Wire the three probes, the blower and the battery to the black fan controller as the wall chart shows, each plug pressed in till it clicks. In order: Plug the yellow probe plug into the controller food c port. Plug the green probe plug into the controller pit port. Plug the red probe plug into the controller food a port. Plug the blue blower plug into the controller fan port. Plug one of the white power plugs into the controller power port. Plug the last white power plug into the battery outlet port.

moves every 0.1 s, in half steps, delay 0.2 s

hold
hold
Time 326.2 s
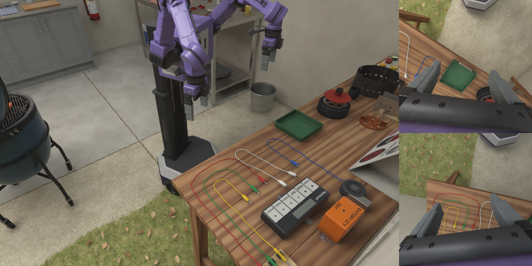C541 R492640441500600500551500586094e469552515 L572629510500600500551500586094e545574590

Le516506505
Le524510507
hold
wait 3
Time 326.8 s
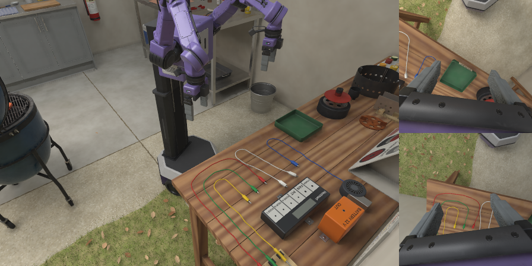C541 R492640441500600500551500586094e469552514 L572629510500600500551500586094e548575591

hold
hold
B501500495
B503500487
B506500477
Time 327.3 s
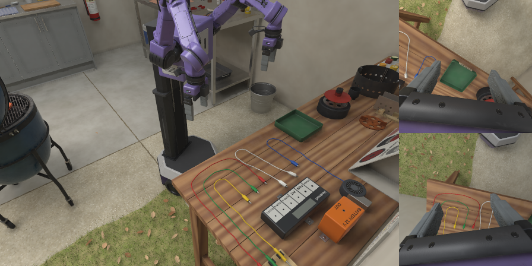C541 R492640441500600500551500586094e469552514 L572629510500600500551500586094e548575591

R498500498 B508500468
L498500496 B510500459
B512499450
R496500500 B515499443
B516499437
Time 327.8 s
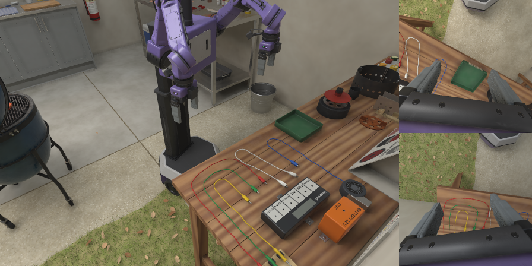C541 R479640437500600500559500581094e465552513 L566629498500600500559500581094e550575582

B518499432
B519499425
L498500500 B520499420
R498500500 B520498417
L496500500 B521498414
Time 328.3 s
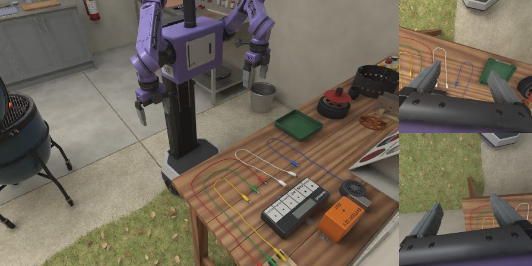C541 R449640433500600500577500564094e454552510 L548629471500600500577500564094e553575558

B522498413
B523498414
B522498414
B522498415
B521498417
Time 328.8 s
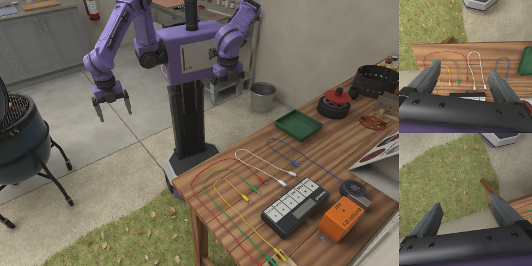C541 R406640440500600500594500535094e436552511 L513629443500600500594500535094e545575521

B520498421
B519498425
B518499430
B516499437
B514499443
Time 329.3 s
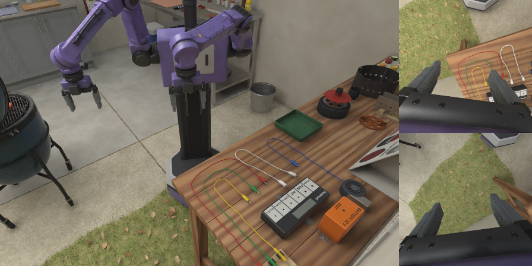C541 R377640454500600500600500510094e425552516 L481629430500600500600500510094e534575499

B512499450
L502498502 B510499458
R502500500 B508499467
L504498500 B506499476
R504498498 B504499485
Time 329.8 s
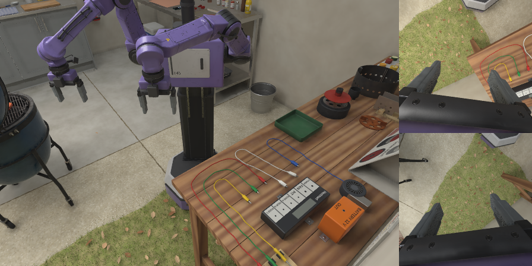C541 R359640469500600500600500492094e417552521 L457629427500600500600500492094e520575484

R504498496 L506500498
R504498498
hold
hold
hold
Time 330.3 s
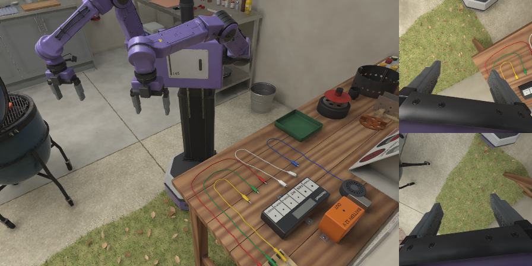C541 R357640472500600500599500488094e415552522 L453629426500600500599500488094e517575481

hold
hold
L506502496498504498500
L521510485496510496500
L540520468494522492500
L565532450491536485500e529510478
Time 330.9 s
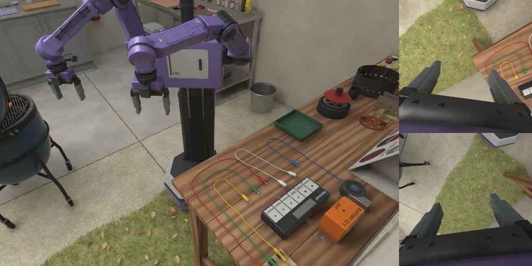C541 R357640472500600500599500488094e415552522 L453629426500600500599500487094e517575480

L590544431489550477500e542516468
L613554416488564469500e554522463
L634562406486578461500e563526458
L650570399489590455500e573530456
L662576395493602448500e581536457
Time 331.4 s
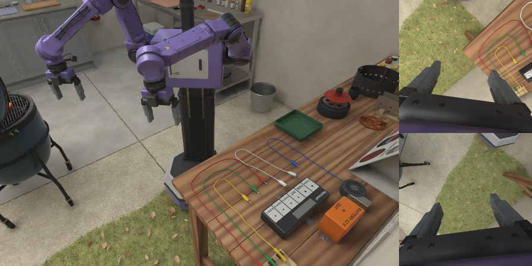C541 R357640472500600500599500488094e415552522 L465635417509599493593489465094e523577476

L668578396497610440500e587544457
L670578400502616432500e590550461
L666576407506618428500e592554465
L657572415510616424500e592556471
L645566424515614423500e589556477
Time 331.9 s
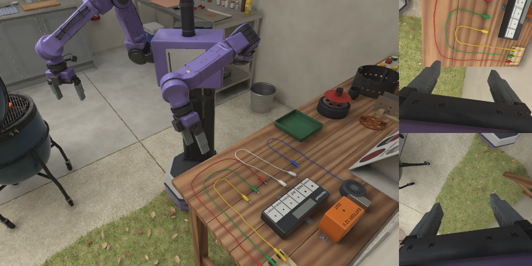C541 R357640472500600500599500488094e415552522 L495649397531592475545463419094e538584468

L628560435517608421500e585556483
L611552446518598425500e579554489
L593544457516588429500e572550494
L574536466514574437500e562544500
L558530475511562445500e550536501
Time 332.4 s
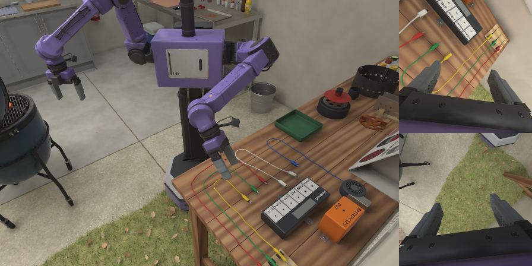C541 R357640472500600500599500488094e415552522 L522661383546575453461470413094e554594463

L543522482511546457500e538528502
L529514490508532470500e528520502
hold
L506502496500508492500
L502500498
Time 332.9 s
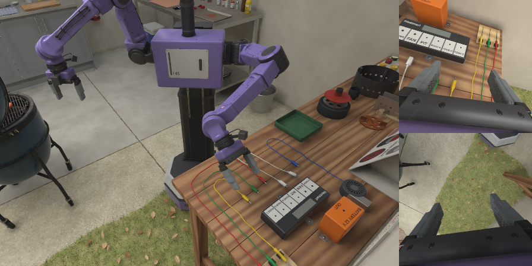C541 R357640472500600500599500488094e415552522 L533667377549563440424497435094e564601463

hold
hold
L500514504500502500460
L502532508500502500460
L503556512500504500460
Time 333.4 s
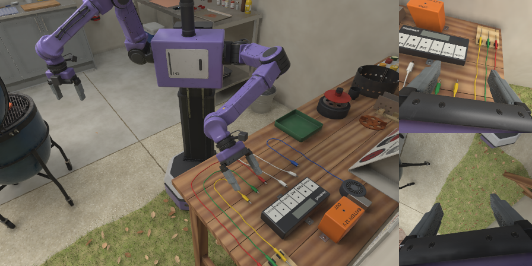C541 R357640472500600500599500488094e415552522 L534668377549561438421500438094e565602463

L505576514500504500461
L505590516500506500500e502538492
L505598518500506500500e502544492
L503598516e497548490
L501592512500504500500e491546489
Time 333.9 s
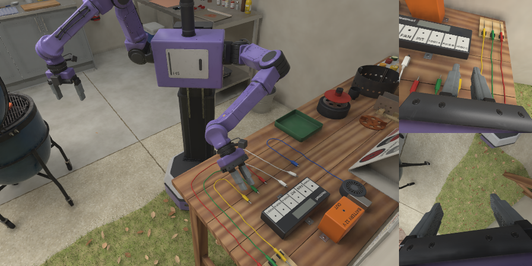C541 R357640472500600500599500488094e415552522 L535681380547561437420500441026e565607462

L500574506
L500558504
L500534502
L500518502
hold
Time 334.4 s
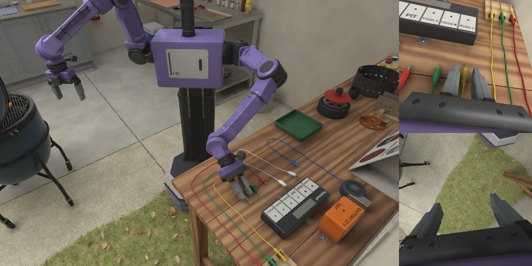C541 R357640472500600500599500488094e416552522 L535695381546561436419500442026e563613461

hold
hold
L500500500500500500475
hold
hold
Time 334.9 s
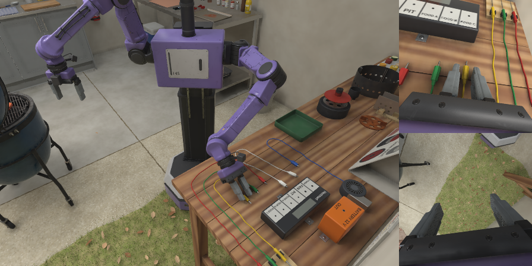C541 R357640472500600500599500488094e416552522 L535696381546561436419500442025e563614461

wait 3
L500480500
L502462498500498504500
L504446496493490522500
L506444494485478543500e549474521
L509446490480466563500e561482526
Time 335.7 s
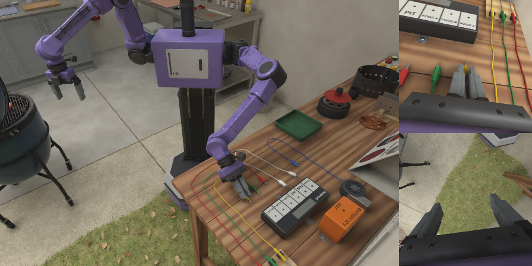C541 R357640472500600500599500488094e416552522 L535693381546562436419499442011e564612461

L513452487478458573500e566490530
L515458483479454579500
L517464481479452579500
L519468479483452579500
L521472477485450579500
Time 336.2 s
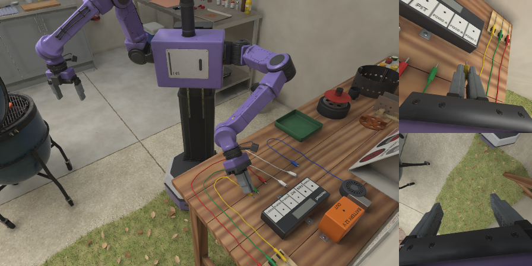C541 R357640472500600500599500488094e415552522 L537685379535569437438466429011e573610465

L521474475487448579500e547512527
L523480475489446580500
L523482475493446580500
L526484473495446580500
L526484473499446580500
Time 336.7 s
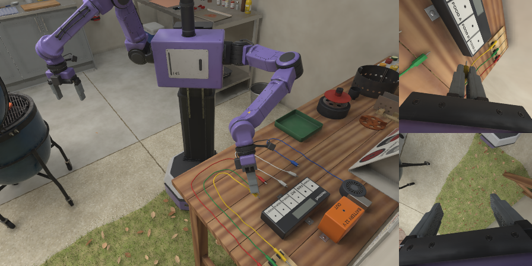C541 R357640472500600500599500488094e415552522 L540679375517577438490439421011e582610470

L528486474501444578500
L528486472505444578500e519520511
L530488472508444577500e517522511
L532492470512444577500e512524507
L534496466514444575500e504526500
